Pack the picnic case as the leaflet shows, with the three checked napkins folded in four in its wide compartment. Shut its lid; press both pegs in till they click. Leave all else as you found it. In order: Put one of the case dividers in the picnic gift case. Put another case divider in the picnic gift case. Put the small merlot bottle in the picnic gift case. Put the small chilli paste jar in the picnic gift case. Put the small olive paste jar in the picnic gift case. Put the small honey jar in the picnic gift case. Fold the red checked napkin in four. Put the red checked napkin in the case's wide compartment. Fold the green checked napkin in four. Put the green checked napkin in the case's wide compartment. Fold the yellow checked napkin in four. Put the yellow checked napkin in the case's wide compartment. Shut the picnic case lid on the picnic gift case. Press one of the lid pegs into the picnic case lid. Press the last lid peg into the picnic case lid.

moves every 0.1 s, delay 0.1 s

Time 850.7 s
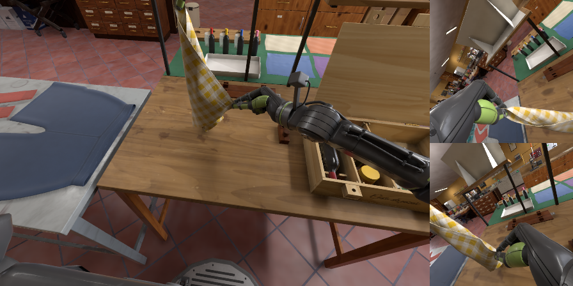C550 R514582360412542522524500597000t515539625i516552626m506544563r490541557l478541551e610577279 L480528371472596510516514402000t513460625i517449626m506455563r490457556l478458551e435495300 E508550

R514485498497498487500 L486510500501499484500
R513485498496498487500 L487511500501499484500e468510498
R510485498497498487500 L489511500501499483500e470511497
R509484498498499487500 L491511500501500484500
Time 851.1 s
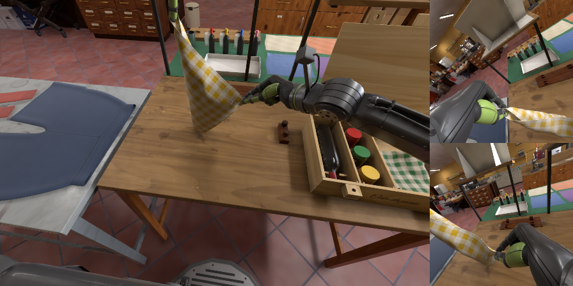C550 R521577359421559518522500598000t515539625i516552626m506545563r490543556l478541551e614563280 L475533372497599511520511403000t513460625i517449626m506455563r490457556l478458551e420500299 E508550

R508484498498499487500 L492512500501501485500
R507483498498499486500 L492512499501501486500
R506482498499500486500 L492513499501501487500
R506481498500500487500 L492513499501502487500
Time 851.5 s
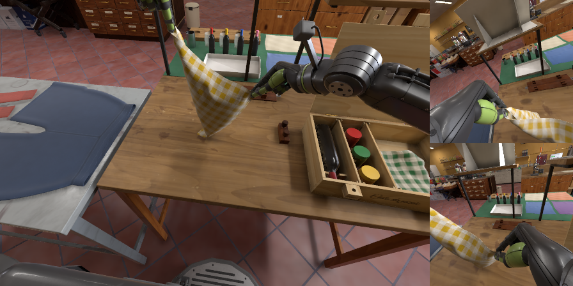C550 R525571358435574515520498598000t514540625i516552626m506545563r490543556l478541551e613553282 L473539372519597512522508403000t513460625i517449626m506455563r490457556l478458551e407506298 E508550

R506480498499499487500 L493514498501502487500
R506478498499499486500e492475506 L493514498500501486500
R505477499500500486500e491475506 L493515498500501486500
R505477499500500487500e489475506 L494515498501502487500
